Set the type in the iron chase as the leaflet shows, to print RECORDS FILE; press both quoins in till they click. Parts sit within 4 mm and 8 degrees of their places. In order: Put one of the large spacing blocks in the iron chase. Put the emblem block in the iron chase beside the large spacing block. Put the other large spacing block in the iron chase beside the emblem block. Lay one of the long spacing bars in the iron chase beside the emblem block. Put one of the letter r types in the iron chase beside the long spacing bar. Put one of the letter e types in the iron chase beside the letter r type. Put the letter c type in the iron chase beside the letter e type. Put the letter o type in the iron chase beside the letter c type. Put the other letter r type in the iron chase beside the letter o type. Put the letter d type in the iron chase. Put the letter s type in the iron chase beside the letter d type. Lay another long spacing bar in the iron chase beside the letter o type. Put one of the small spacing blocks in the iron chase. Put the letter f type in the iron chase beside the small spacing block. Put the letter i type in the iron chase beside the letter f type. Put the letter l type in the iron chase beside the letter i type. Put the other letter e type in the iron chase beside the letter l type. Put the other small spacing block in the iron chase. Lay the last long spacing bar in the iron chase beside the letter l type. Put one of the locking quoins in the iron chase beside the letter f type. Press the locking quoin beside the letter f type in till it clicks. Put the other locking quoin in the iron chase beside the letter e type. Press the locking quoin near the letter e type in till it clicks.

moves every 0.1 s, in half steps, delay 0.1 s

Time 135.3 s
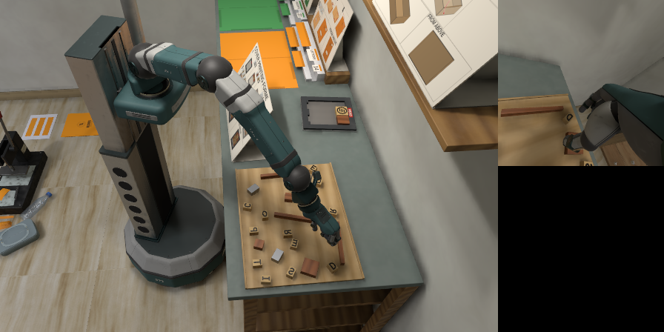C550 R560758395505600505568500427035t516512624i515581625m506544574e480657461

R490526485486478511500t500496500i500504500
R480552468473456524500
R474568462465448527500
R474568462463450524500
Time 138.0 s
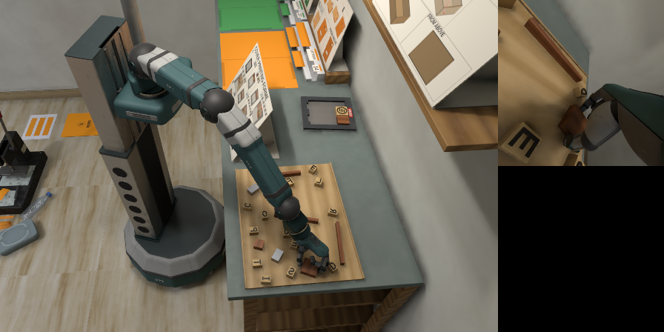C550 R553785383488594469593500464034t515513624i515580625m506544574e481680455

Rt500503500i500495500
Rt500500499i500499500
Rt500504499i500496499m500500499
Rt500505499i501495499m500500497
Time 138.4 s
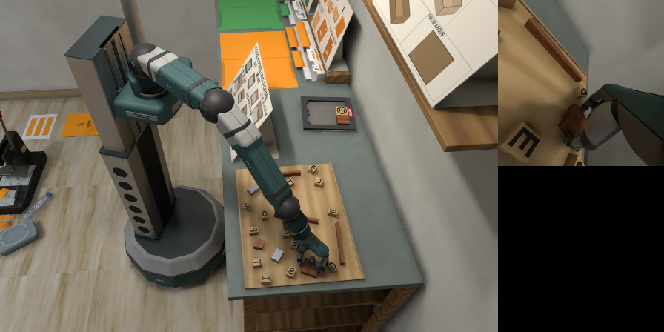C550 R553785383488594469593500464031t515514624i515577626m506544574e481680455

Rt500506500i501494499
Rm500500497
Rm500500497
Rm500500497
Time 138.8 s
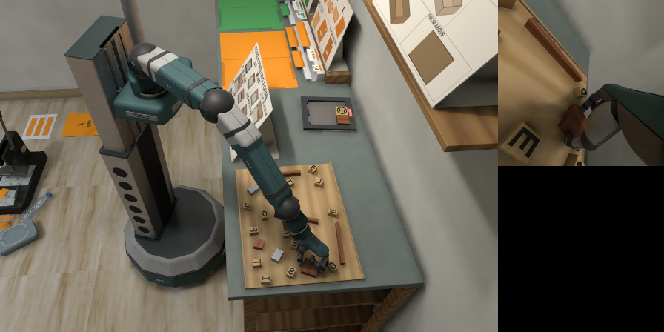C550 R553785383488594469593500464030t515515624i515576625m506544570e481680455

Rm500500497
R500502500
R499502498505508497500
R498500497518524491500
R498500494525534487500
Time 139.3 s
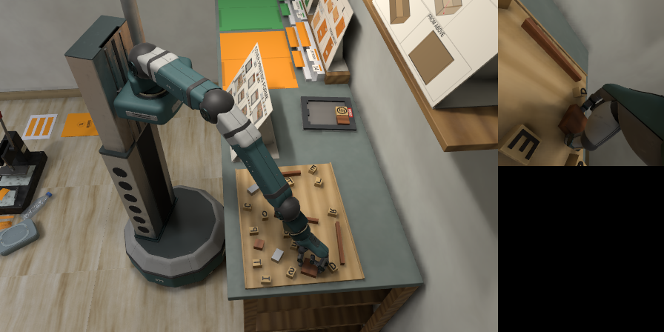C550 R552785383488596473592500460030t515515624i515576625m506544567e481680455

R498500494526538486500
R498502497525540484500
R498502497523540481500
R495502496520540480500
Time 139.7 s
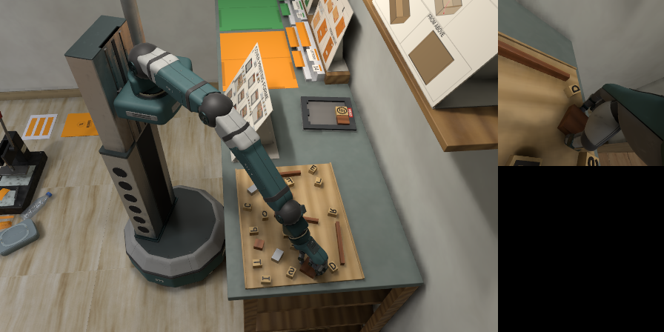C550 R552785382495600494576500435030t514515624i516576625m506544567e480683454

R494502494519540478500
R495502496517540478500t503506500i500495500m500500499
R493502497516538476500
R494502499512530481500
